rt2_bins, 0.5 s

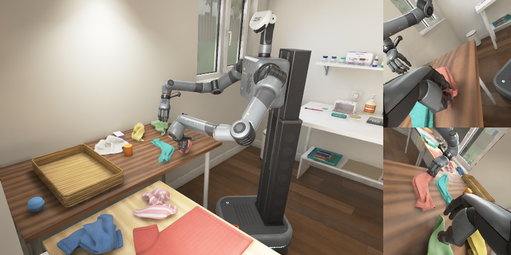R 584 -282 841, 0 1 -100, 22 98 1, 40, tips 17 18 124, 26 76 124, 6 75 125, -15 75 121. L 471 34 756, -3 -16 -99, 21 96 -16, 2, tips 18 -42 120, 25 -59 123, 6 -62 123, -14 -62 121. Base. Camera 510 1284 1378, -6 -93 -36, -100 6 2

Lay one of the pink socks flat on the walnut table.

0 128 128 128 128 128 128 148 128 128 128 128 128 128 128 128 128 128 128 128 128 124 128 119 130 128 255 128 126 128 128 130 128 128 130 128 128 131 128 128 128 128
